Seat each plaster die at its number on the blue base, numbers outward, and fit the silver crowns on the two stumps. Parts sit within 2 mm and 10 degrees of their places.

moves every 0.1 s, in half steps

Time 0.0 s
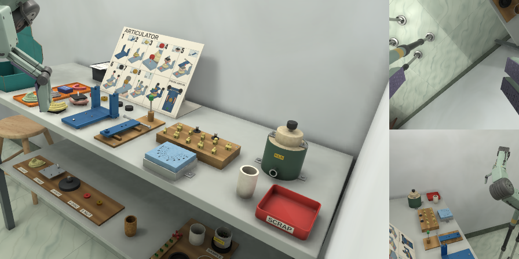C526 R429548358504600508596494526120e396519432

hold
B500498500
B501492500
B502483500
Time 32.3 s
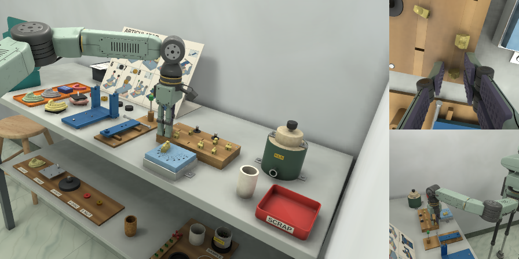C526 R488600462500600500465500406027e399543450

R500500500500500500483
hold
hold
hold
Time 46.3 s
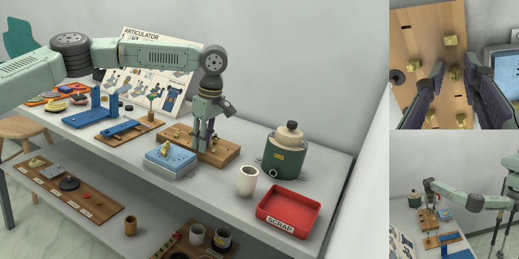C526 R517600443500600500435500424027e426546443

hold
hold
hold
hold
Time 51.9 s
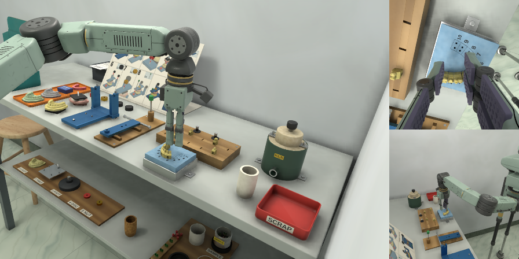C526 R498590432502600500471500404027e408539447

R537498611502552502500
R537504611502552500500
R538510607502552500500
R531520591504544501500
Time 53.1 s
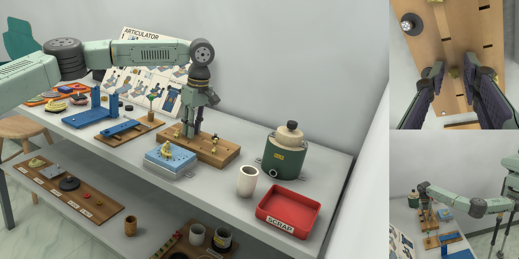C526 R508600463500600500428500430027e420550446

R500502500500500500482
hold
hold
hold
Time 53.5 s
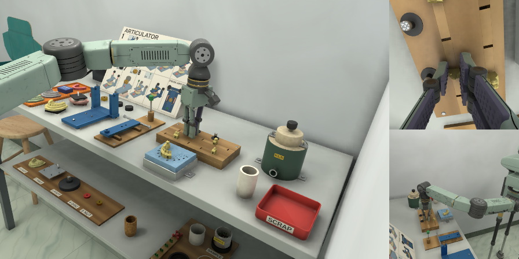C526 R508601463500600500428500430015e420550446

hold
hold
R500496500500500500494
R500480500
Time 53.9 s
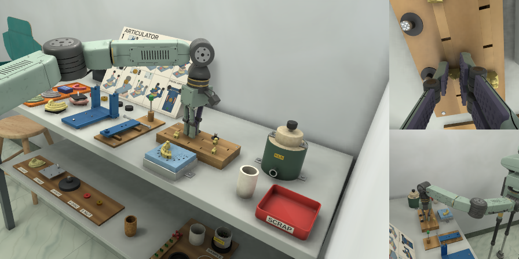C526 R508600463500600500428500430014e420550446

R500462498500498500500
R497444485500490500500
R492438470500476500500
R485446446500458500500
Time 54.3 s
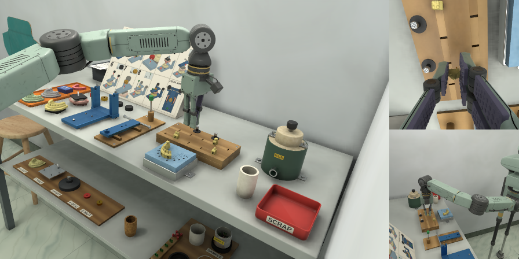C526 R507589459501600501437501422014e420544445

R479466426498442502500
R474486414498432502500
R473496410498426502500
R473500408500426500500
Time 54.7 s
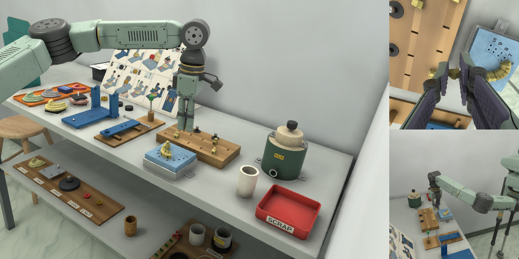C526 R502586441500600501480501402014e414539446

R475504408498426500500
R476512413498430500500
R480520424498438502500
R486528452498460502500
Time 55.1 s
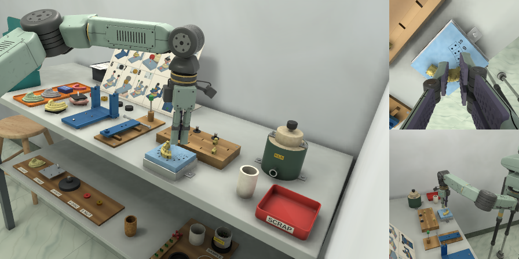C526 R498588426500600501521501402014e410534445

R493536474498480500500
R497534493498492500500
R500524500500498500500
R500512500
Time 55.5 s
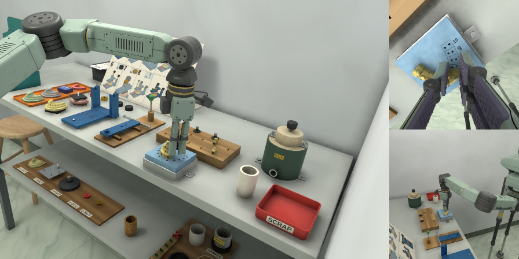C526 R497594423500600500531500405014e410536446

R498506498
hold
hold
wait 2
R500502500502500498500
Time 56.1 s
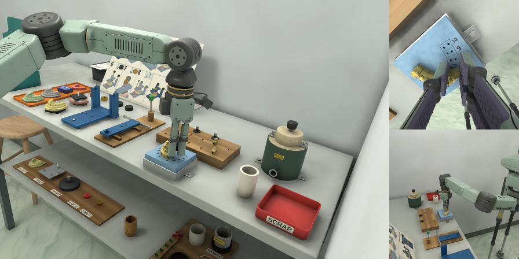C526 R497595423500600500530500405014e410536446

R500506500
R500508500
R500506500
hold
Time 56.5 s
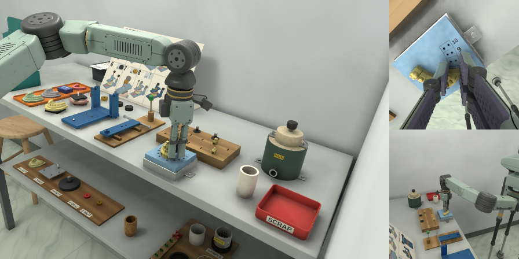C526 R497596423501600501530501405014e409536446

hold
R500506500
R500510500
R500512500
R500508500
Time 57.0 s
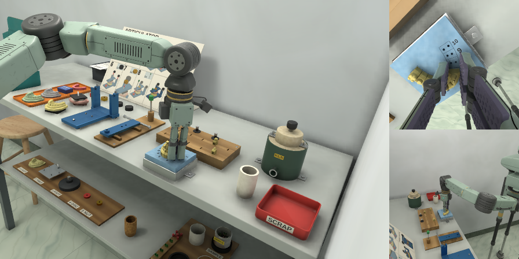C526 R497598423501600501530501405014e409537446

hold
hold
hold
R500500500500500500512
hold
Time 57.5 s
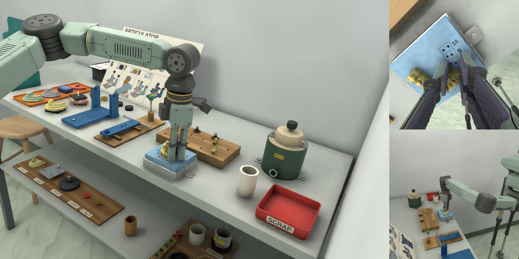C526 R497598423501600501530501405015e409537446

hold
hold
hold
hold
R500492500
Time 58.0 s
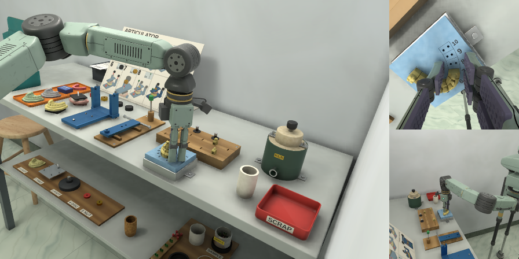C526 R497598423501600501530501405026e409537446

R500476500
R501464506500506500500
R500462520500514500500
R501470543500532502500
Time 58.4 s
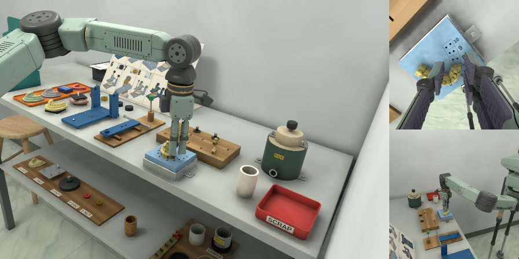C526 R497592425501600501526501404026e409535446

R501480570500552502500
R501492588500566500500
R501498597500572500500
R502504593500572500500
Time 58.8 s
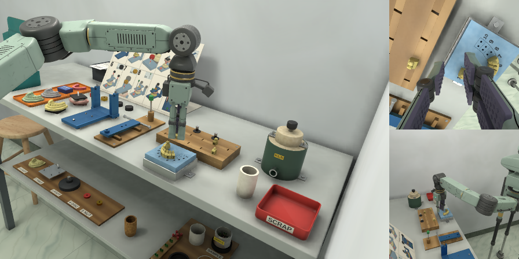C526 R497589441501600500485500401026e407539448

R502514584500568500500
R501526568500554500500
R501538541502532500500
R502540521502516500500
